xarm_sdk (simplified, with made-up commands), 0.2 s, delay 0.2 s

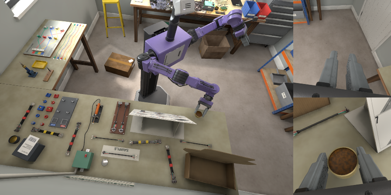R 581 -74 88, 34 -75 -57, -91 -41 0, 52. L 423 385 439, 72 34 -60, 42 -91 0, 20. Base. Camera 619 -683 1057, -35 32 -88, 59 80 6
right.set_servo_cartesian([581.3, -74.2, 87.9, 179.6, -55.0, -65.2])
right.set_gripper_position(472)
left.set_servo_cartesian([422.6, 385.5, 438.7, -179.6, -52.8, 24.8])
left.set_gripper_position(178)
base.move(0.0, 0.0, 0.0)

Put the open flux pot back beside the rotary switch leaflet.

right.set_servo_cartesian([586.1, -73.4, 65.6, 179.7, -55.0, -67.1])
right.set_gripper_position(382)
left.set_servo_cartesian([422.1, 385.0, 439.0, -179.6, -52.8, 24.8])
